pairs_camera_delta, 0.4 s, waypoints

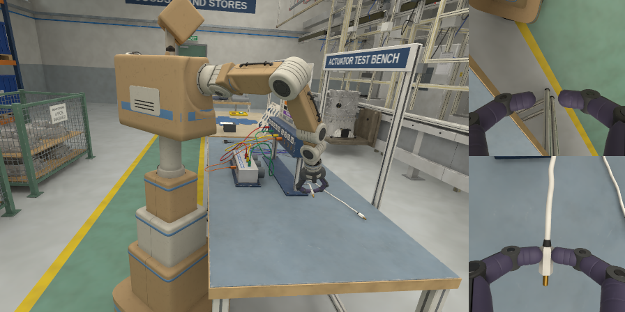R 310 146 1028, 18 72 67, 98 -11 -16, 8, tips 0 -13 130, 0 12 131. L -393 -225 1588, -5 95 31, -94 -15 31, 22, tips 0 19 130, 0 -19 131. Base. Camera 550, 5 -95 -32

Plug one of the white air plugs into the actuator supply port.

R: position x=-70 y=-76 z=+47 rotation rx=+11.8 ry=-0.3 rz=-0.9 grip=-8 thumb thumb_x=+0 thumb_y=+11 thumb_z=-7 index index_x=+0 index_y=-17 index_z=-10 | L: position x=+0 y=+1 z=+0 rotation rx=-0.1 ry=+0.0 rz=-0.1 thumb thumb_x=+0 thumb_y=+0 thumb_z=+0 index index_x=+0 index_y=-1 index_z=+0 | base forward=+0 left=+0 turn_left=+0.0
